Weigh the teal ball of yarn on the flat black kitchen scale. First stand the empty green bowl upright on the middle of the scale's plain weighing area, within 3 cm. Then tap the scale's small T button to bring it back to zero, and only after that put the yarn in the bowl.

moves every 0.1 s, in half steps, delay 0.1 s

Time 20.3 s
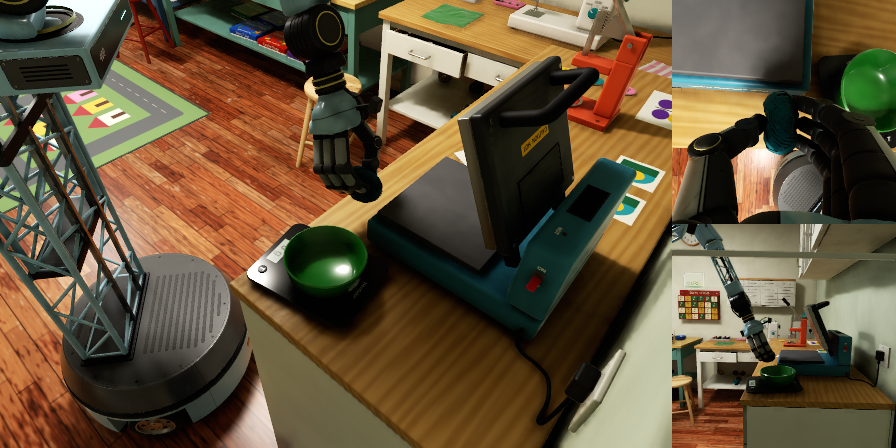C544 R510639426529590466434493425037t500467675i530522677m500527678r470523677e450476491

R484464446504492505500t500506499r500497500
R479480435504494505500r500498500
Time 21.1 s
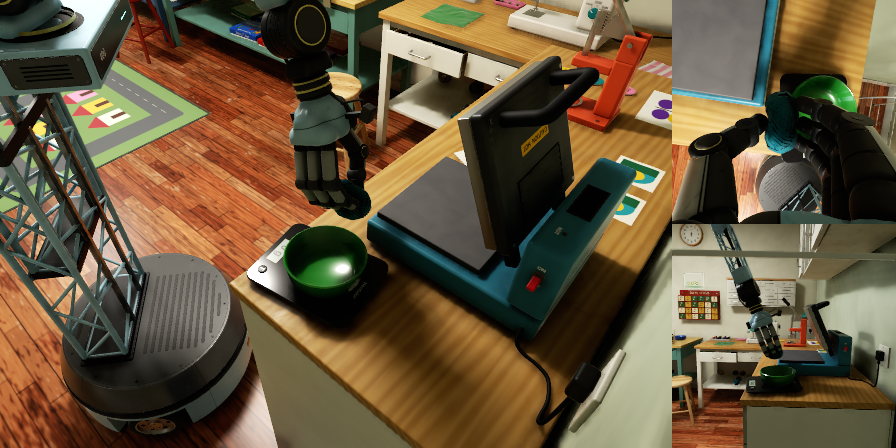C544 R503632403527592472442493419037t500466676i530521677m500526678r470523678e441467456

R481498441503496503500r500501500
R481508439503494503500
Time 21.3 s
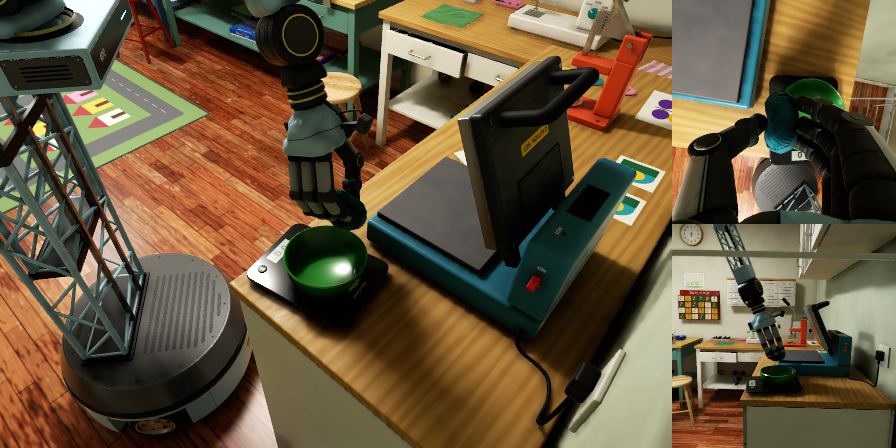C544 R501632397526593473443493418038t500465676i530522678m500527679r470523678e439466447

R480526437503494503500m500497499
R483538451t500502499
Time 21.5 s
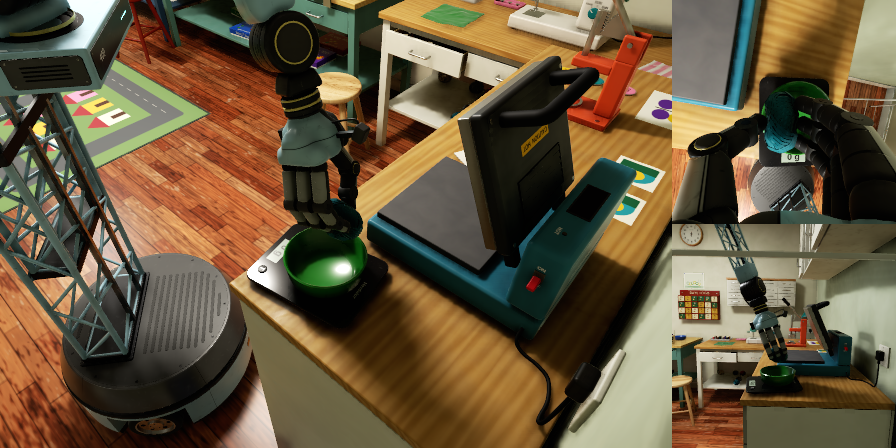C544 R499632391526593475445493417039t500465676i530522678m500527679r470524678e435466437

R491540473r500499500
R498528494
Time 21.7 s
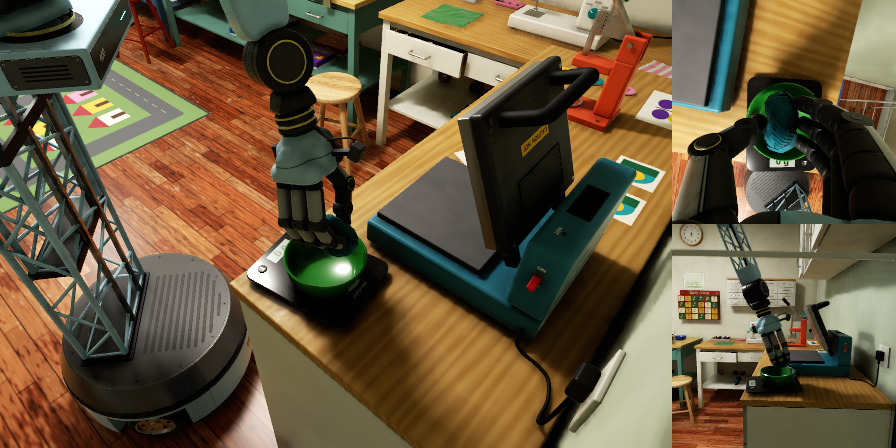C544 R497638384525594476446493416039t500465676i530522678m500527679r470524678e437471430

R501512502
Rt500504499i500499499m500496499
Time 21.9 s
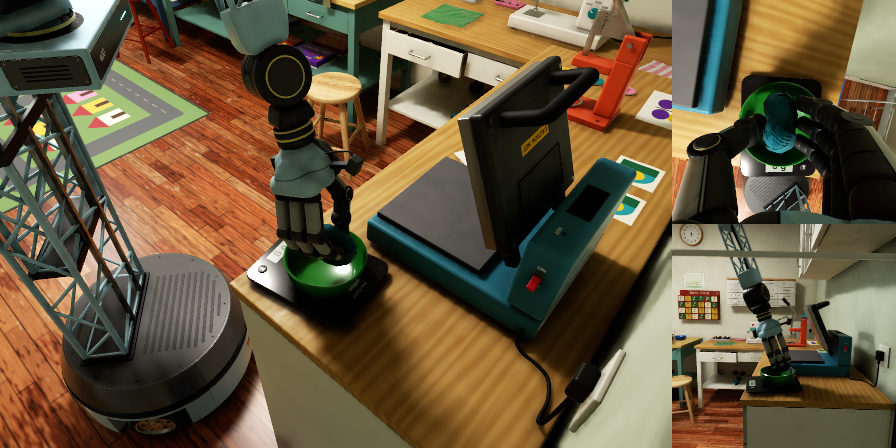C544 R497640384525594476446493416039t500464676i530522678m500527679r470524678e439472431

Rt500505499r500498499
hold
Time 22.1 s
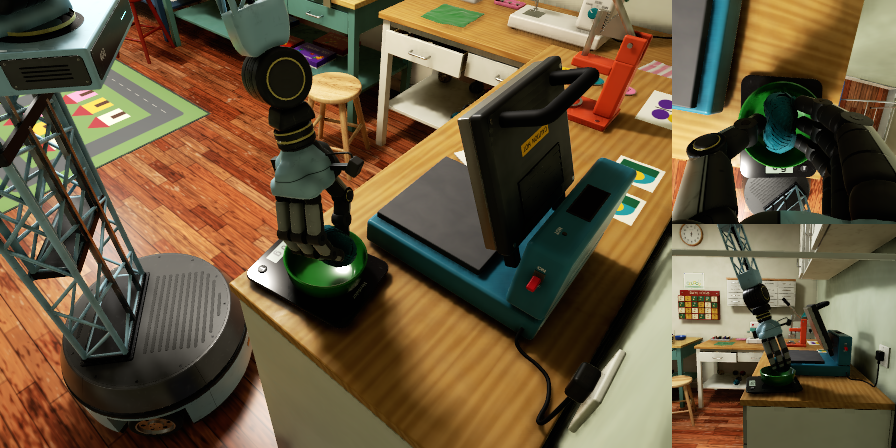C544 R497640384525594476446493416039t500464676i530522678m500527679r470524678e439472431

R501500502i500499500m500495499
Rt500505499
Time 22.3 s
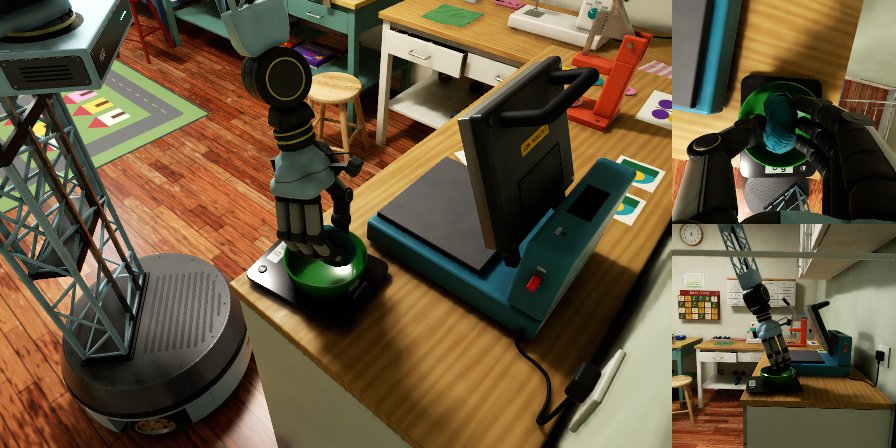C544 R497640384525594476446493416038t500465676i530522678m500527679r470523678e439472432

hold
R500504500t500504500m500496499r500499500
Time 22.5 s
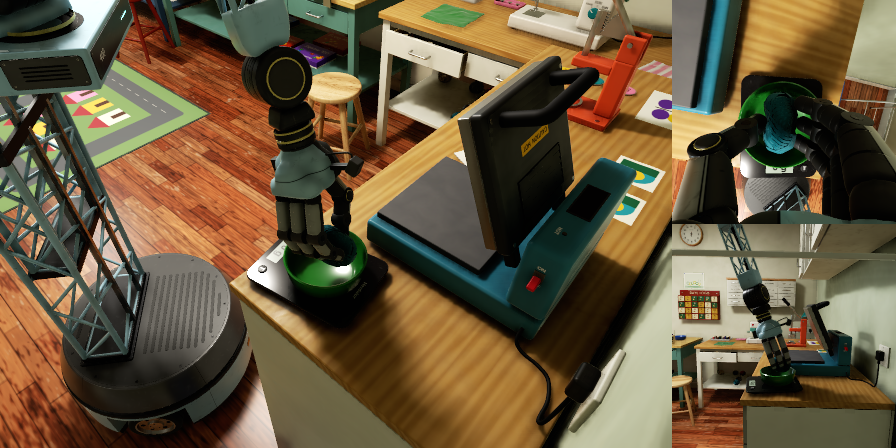C544 R497640384525594476446493416037t500465676i530522678m500526679r470523677e439472432

R500514500t500503500m500497499
R501528502498498501500t500502500
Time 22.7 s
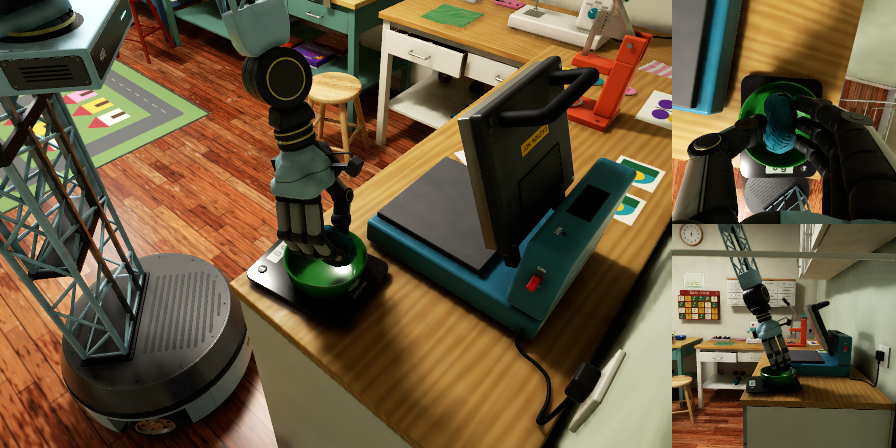C544 R497641384526594476446493416037t500466676i530521678m500526679r470523678e440473432

R503538501
R503540503
